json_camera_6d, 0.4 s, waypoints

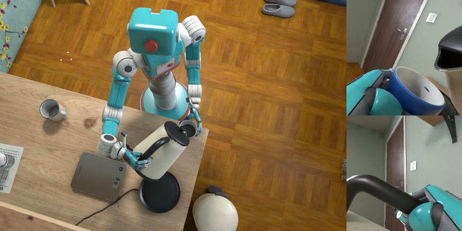R -79 151 893, 95 1 32, 23 68 -70, 0, tips 9 30 79, 14 31 82, 2 29 79, -8 28 79, -19 33 70. L 63 55 1085, -62 79 0, -78 -61 17, 63, tips 10 8 81, 13 -74 79, 2 -74 81, -9 -73 80, -19 -70 66. Camera 1187, -3 -24 -97
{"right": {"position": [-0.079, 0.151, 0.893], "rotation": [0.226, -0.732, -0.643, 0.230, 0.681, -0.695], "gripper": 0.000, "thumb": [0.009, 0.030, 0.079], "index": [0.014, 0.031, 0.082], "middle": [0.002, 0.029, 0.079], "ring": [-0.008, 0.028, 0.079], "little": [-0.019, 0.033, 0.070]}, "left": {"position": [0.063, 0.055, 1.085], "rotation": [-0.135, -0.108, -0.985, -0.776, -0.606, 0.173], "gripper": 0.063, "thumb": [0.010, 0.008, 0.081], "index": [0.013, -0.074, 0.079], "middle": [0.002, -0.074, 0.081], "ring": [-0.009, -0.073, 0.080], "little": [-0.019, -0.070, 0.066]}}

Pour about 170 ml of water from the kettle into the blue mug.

{"right": {"position": [-0.074, 0.142, 0.884], "rotation": [0.271, -0.751, -0.602, 0.260, 0.659, -0.706], "gripper": 0.000, "thumb": [0.019, 0.057, 0.060], "index": [0.012, 0.017, 0.073], "middle": [0.004, 0.026, 0.077], "ring": [-0.007, 0.026, 0.078], "little": [-0.018, 0.033, 0.070]}, "left": {"position": [0.063, 0.055, 1.084], "rotation": [-0.135, -0.109, -0.985, -0.776, -0.606, 0.173], "gripper": 0.058, "thumb": [0.010, -0.025, 0.080], "index": [0.013, -0.055, 0.083], "middle": [0.003, -0.059, 0.082], "ring": [-0.008, -0.057, 0.082], "little": [-0.019, -0.070, 0.066]}}
